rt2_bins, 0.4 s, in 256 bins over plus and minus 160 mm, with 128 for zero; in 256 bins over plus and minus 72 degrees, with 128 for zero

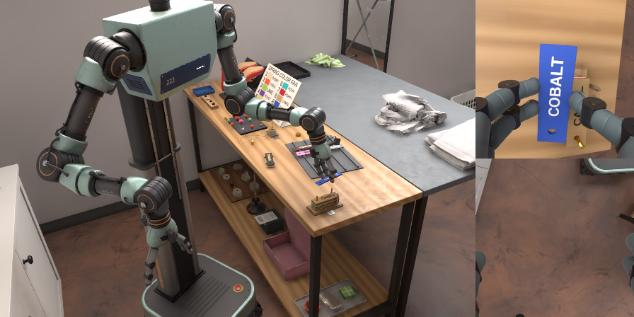R 346 -385 146, 0 0 -100, 0 100 0, 126, tips 0 -75 146, 12 74 147, -12 74 147. L 490 292 94, 27 4 -96, 83 -51 21, 25, tips 0 21 145, 12 -20 146, -12 -21 146. Base. Camera 1056 -906 976, -55 66 -51, 79 60 -7

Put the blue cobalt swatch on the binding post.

0 128 128 128 128 128 128 0 128 128 128 128 128 128 128 128 128 142 90 116 125 151 130 235 128 128 128 128 128 128 128 128 128 128 128 128
